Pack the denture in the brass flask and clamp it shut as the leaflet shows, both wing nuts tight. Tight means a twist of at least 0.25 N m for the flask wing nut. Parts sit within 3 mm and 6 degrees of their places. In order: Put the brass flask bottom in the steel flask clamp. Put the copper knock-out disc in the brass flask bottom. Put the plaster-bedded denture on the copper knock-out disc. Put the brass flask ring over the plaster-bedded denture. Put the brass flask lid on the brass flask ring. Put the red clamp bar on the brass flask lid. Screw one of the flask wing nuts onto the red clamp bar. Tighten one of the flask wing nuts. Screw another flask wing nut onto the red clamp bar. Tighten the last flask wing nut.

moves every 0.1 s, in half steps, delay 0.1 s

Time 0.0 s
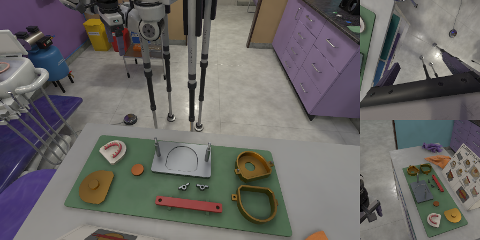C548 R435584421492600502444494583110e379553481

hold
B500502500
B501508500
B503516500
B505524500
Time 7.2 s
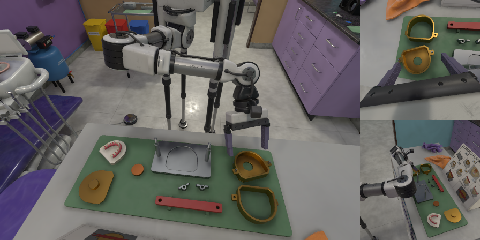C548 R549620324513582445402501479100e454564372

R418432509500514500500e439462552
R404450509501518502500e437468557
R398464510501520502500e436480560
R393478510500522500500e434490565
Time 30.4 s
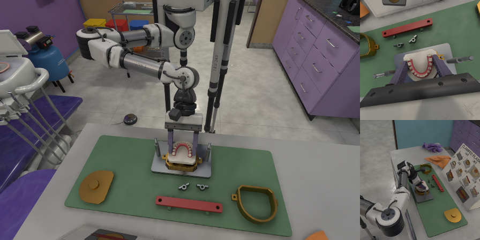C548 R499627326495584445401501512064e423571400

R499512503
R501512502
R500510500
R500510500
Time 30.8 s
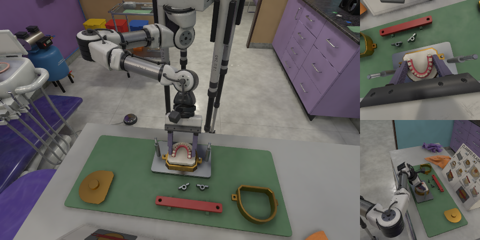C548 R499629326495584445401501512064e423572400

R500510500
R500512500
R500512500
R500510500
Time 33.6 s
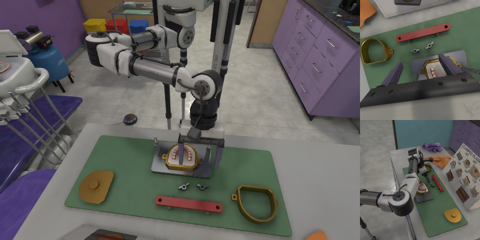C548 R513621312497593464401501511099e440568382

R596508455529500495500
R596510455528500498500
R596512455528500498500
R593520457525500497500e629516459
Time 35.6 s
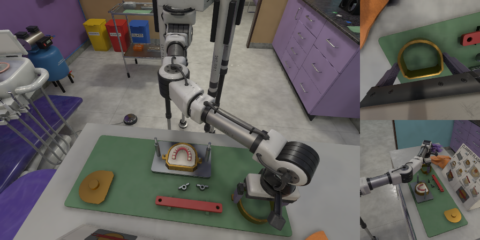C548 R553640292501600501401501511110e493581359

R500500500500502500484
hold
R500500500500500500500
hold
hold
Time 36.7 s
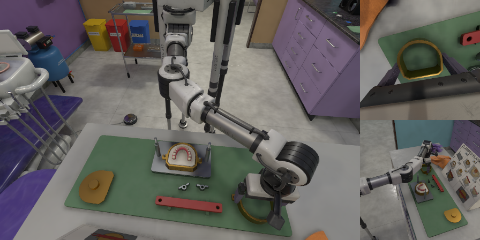C548 R553640292501600501401501515104e493581359

R480456510500584500500
R466462512500596500500e460478504
R452464516500600500500e445478507
R437470522500602500500e430478512
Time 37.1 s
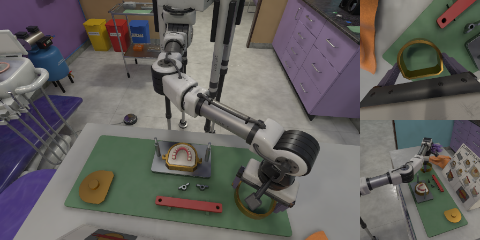C548 R549632294501600501423500564104e487577360

R431470527500602500500e422478518
R421474530501600502500e421482521
R417472531503600501500e416480529
R413474531502602499500e419478530
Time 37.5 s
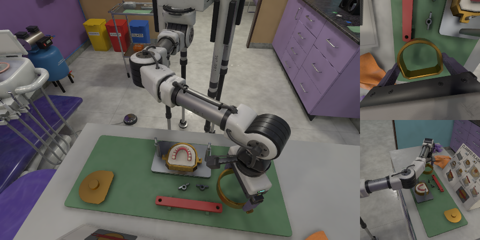C548 R535626299501600500485500599104e472573364

R412476534500602500500e418478538
R411478537501600502500e422482540
R415480539501600502500e424480546
R420484546500602500500e426480549
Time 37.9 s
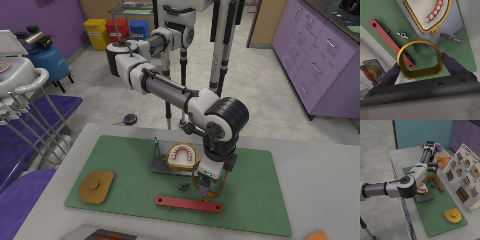C548 R517622306501600500554499584104e455569371

R428492553502602499500e430484552
R439504563502600499500e433484555
R455514568500592500500e441486553
R475520563500570500500e455490544
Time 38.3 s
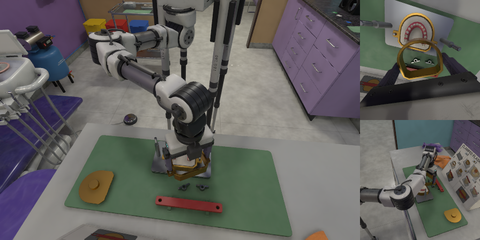C548 R502621316501600501596499527104e440565382

R492518548500546500500
R500512527502524499500
R502504513
R500498504500502500500
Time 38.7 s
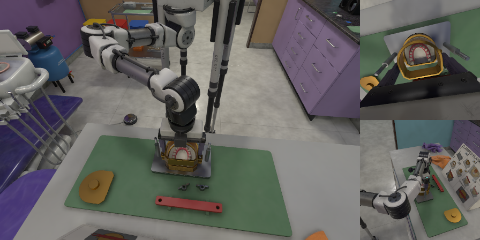C548 R499625327501600500599499489104e433564389

hold
R500496500
hold
hold
R501500502
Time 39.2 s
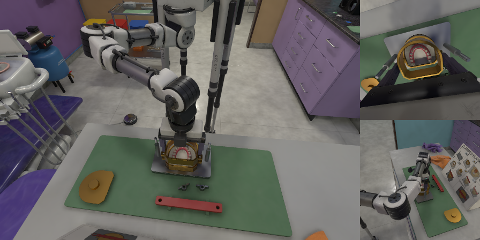C548 R499625327501600500599499488104e433564389

R502504504
R502506504
R501508502
R501508502
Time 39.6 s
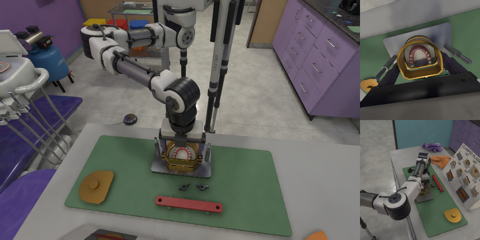C548 R499627328501600500599499488104e433565389

R500508500
R500506500
R500508500
R500508500
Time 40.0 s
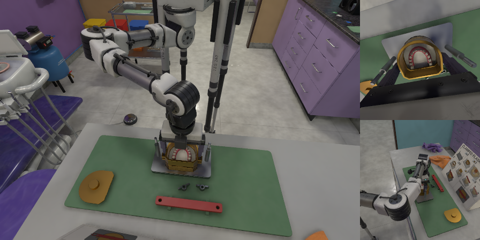C548 R499629328501600501599499488104e432566389

R500506500
R500502500
hold
hold
R500498500500500500500
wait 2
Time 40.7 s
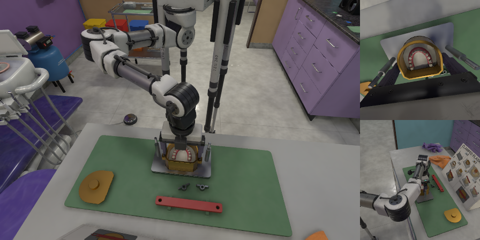C548 R499630328501600500599499488104e432567389

hold
R500496500
hold
hold
hold
R500500500500500500514
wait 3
R500494500
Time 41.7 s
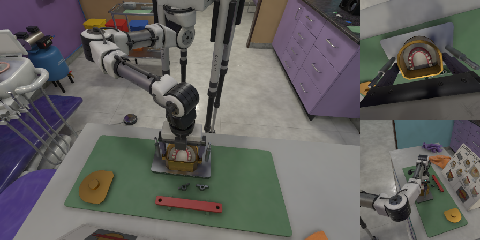C548 R499630328501600500599499488110e432567389

R497476499
R489458492
R461450475
R429456459500502500460e493484512
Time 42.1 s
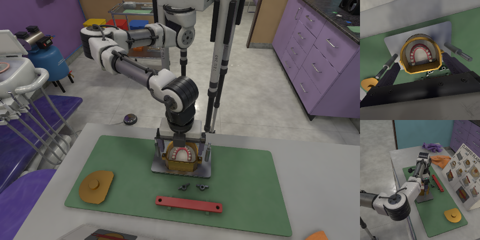C548 R498624327501600500599499488110e432565389

R403478456502502499460e484492521
R393496463501500502460
R389508467501500502460
R388512470500500500461
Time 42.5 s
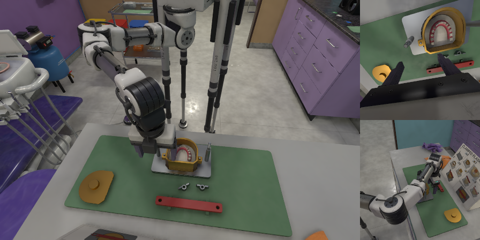C548 R478620318501600501599499488080e429564393

R386514471e481512520
R387516473e486510516
R389518472e491510509
R389524472
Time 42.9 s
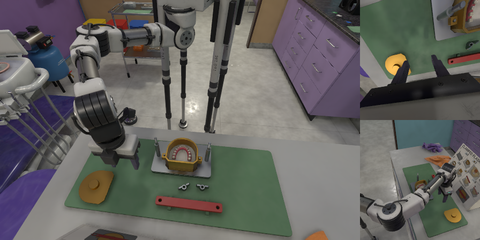C548 R455623312502600501599498488050e425567397

R390528471
R401534475
R430536480
R460536486
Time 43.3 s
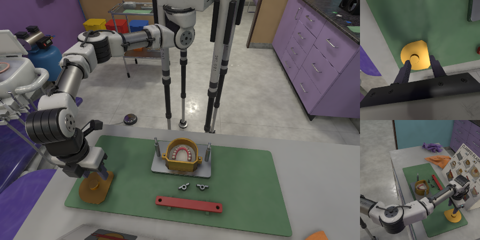C548 R433630307502600501599498487048e425572397

R483522493499500503500
hold
hold
hold
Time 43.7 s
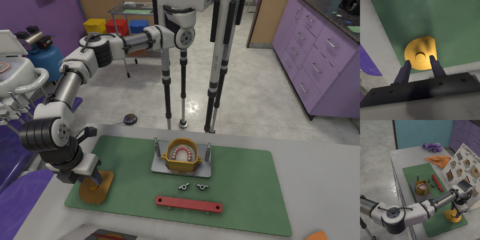C548 R430633306501600500599499487048e425575396

hold
R501516497
R500530496500498500500e503506496
R501536497e502512495
R500530500e500512496
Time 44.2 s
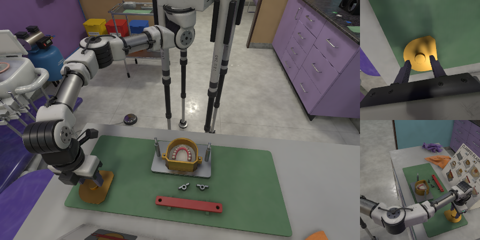C548 R430637305501600500599499488048e425576395

R500520500
hold
R500500500
R500500500500500500472
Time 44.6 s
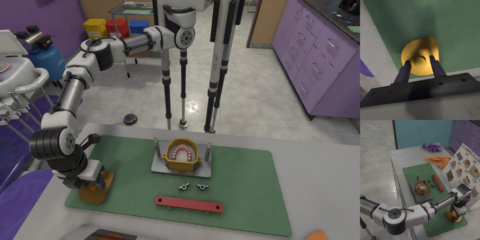C548 R430641305501600500599499488048e426578395

R500500500
hold
hold
hold
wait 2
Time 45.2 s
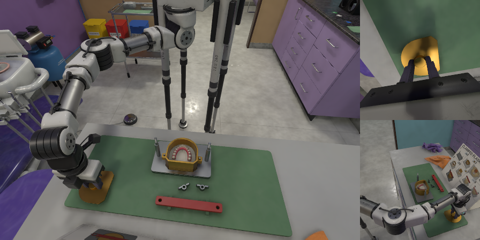C548 R430641305501600500599499488030e426578395

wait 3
R506480499500502500500
R516460497500508500500
R543442497500522500500
R568436503500536500500
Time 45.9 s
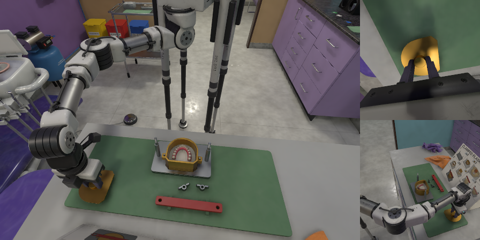C548 R431638305501600501599499486029e426576395

R588442508500546500500e507460501
R595454516498552501500
R600464523500556500500
R599466525500556500500
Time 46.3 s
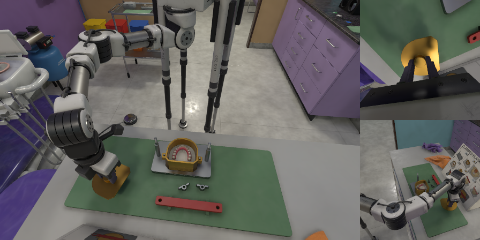C548 R447627306500600500590500457029e427570394

R601468524499556498500e511472495
R600468527499558498500e514470491
R601470529500560500500e517468489
R599474530500560500500e522470485
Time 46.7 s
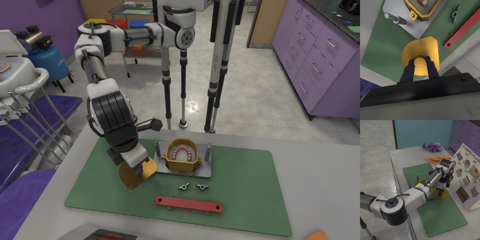C548 R468622312501600500565500424029e429564393

R598478532500560500500e523470487
R596480538500564500500e522470490
R590488548500566500500e517470494
R575500553500564500500e511474499
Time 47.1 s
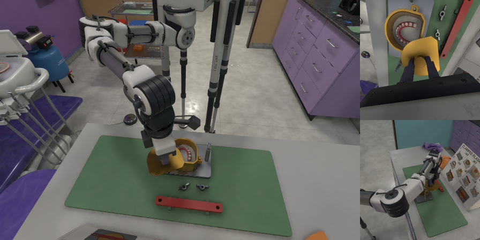C548 R488618318500600501527500404029e434558390

R546512549499550498500e501484506
R519514535499532498500e494492510
R503510521500516500500
R500502509500508500500
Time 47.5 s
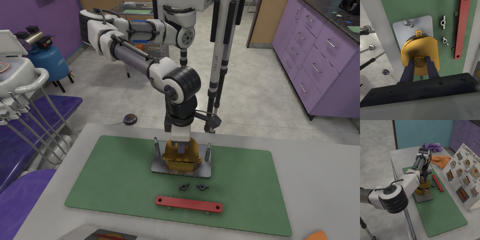C548 R499620328501600500492500400029e434555391

hold
R498496501
hold
hold
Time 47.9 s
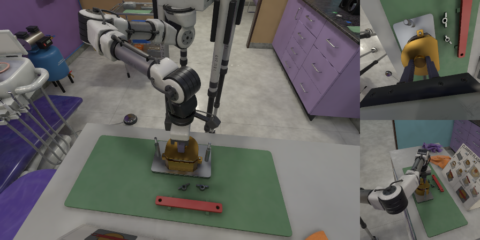C548 R499621329501600501488501401029e434555391

hold
R501498502
R501502502
R501506502
R501506502
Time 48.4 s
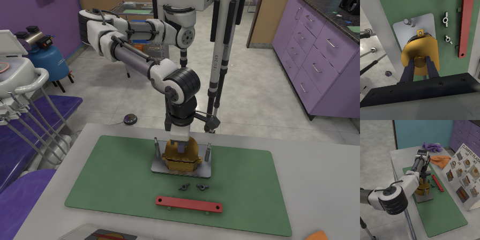C548 R499622329501600500488501401029e434555391

R501506502
R501506502
R500506500
R500506500
